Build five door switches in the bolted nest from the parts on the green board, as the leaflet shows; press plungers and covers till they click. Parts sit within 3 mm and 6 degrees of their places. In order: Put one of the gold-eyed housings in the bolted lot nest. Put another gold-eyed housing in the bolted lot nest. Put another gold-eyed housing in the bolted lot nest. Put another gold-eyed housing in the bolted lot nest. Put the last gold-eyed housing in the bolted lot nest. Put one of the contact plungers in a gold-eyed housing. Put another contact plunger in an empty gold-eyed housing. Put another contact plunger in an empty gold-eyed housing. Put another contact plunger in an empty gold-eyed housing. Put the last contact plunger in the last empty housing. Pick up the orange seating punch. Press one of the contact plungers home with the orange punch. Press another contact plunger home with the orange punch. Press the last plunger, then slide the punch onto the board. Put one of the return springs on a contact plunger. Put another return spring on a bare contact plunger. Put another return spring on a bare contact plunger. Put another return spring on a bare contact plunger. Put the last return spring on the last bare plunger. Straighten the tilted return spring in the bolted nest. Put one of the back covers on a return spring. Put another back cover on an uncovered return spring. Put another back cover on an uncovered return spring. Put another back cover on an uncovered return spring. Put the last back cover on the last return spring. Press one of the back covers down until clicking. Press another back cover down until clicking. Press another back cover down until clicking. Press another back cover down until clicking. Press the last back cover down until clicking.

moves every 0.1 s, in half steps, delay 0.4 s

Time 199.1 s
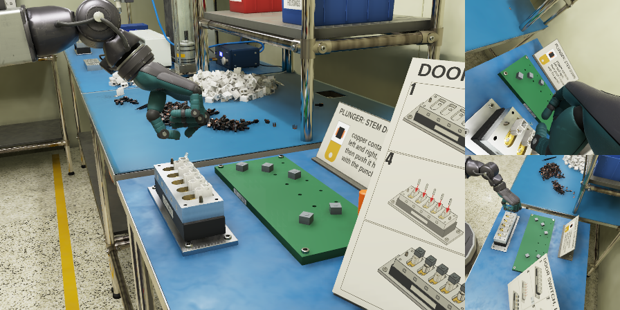C520 R482565450512595471594499535000t518537604i519559604m506536587r491531578l482532570e428519444

R511500491523468514500
R511500493521470514500
R511502493521470516500
R511504493520470518500
R511506493520468518500
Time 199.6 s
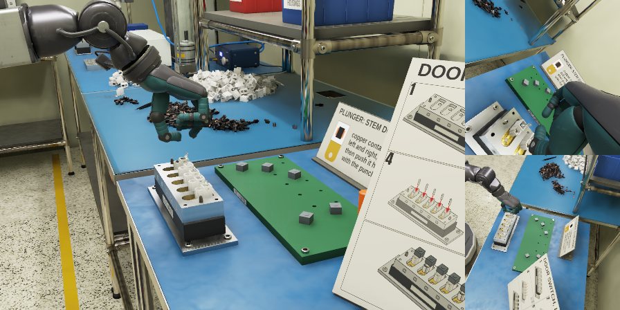C520 R483565449509599486585500553002t518533604i519563605m506536587r491531578l482532570e432518435

R509510495518468518500
R506508497515476515500
R504506498507488509500
hold
R500500500
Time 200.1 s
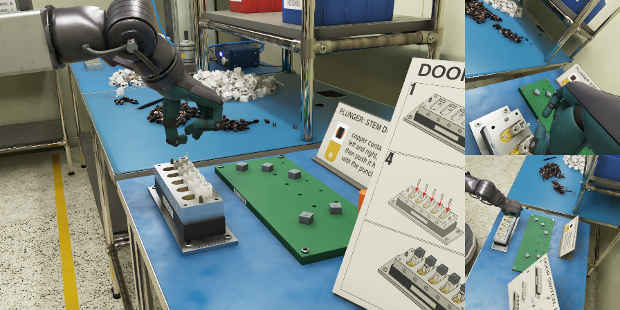C520 R485566449496600504567499574002t518533604i519563605m506536587r491531578l482532570e445518422

hold
hold
R495510506500502500500
R489520509498504500500
R489524509
R491522507
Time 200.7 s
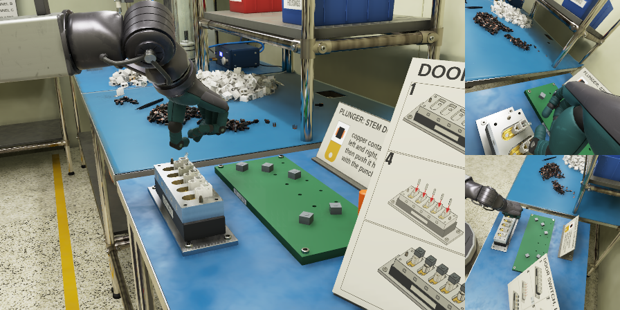C520 R485567449490599508561499579002t518533604i519563605m506536587r491531578l482532570e452520419

R496522504
R500518500
R502512498
R502506498
hold
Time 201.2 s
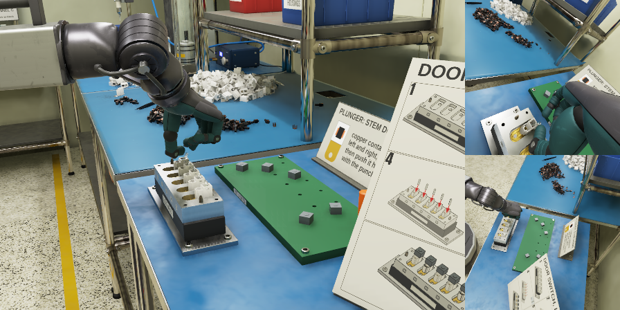C520 R483572451490599508562500578002t518533604i519563605m506536587r491531578l482532570e449523420

Rt500502500i500498499
Rt500505500i500495499
Ri500495499
hold
hold
Rt500502500
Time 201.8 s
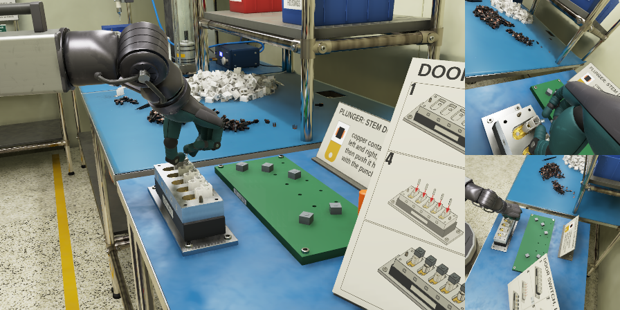C520 R483574450491599508562500578001t518533604i519562605m506536587r491531578l482532570e449526420

Rt500499499i501497499m500500499r500500499l501500499
Rt500498500i500499500m500501500l501501500
Rt500499500
Rt500503499i500498499m500499499r500499499l501500500
Rt500504498i501497498m500498496r500499496l501499496
